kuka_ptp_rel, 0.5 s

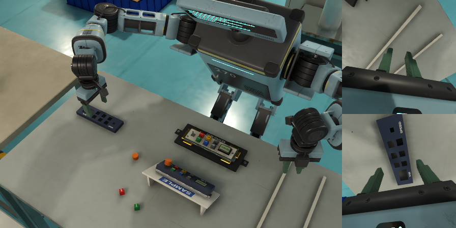R joints 145 61 -106 95 101 -93 122, 529 -390 71, -1 0 -100, 100 1 -1, 78. L joints 148 65 -96 112 -74 102 -103, 453 339 128, -1 0 -100, -49 87 0, 30. Torso joints 316. Base. Camera 1125 365 1042, -55 -38 -75, -54 84 -3

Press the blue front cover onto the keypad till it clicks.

R: PTP_REL {A1 -4.68, A2 0.49, A3 -0.62, A4 1.48, A5 -2.75, A6 4.71, A7 0.88}
